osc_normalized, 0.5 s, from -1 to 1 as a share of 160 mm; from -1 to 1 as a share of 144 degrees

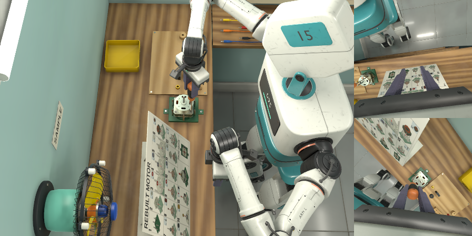R 365 -177 227, 0 0 -100, 48 -88 0, 31. L 339 177 283, 0 0 -100, 16 99 0, 51. Base. Camera 526 628 1578, -6 -46 -89, -99 14 -1

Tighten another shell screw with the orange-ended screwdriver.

[-0.027, 0.012, 0.000, 0.000, -0.001, 0.428, 0.66, 0.000, 0.000, 0.000, 0.000, 0.000, 0.000, 0.21, 0.000, 0.000, 0.000]
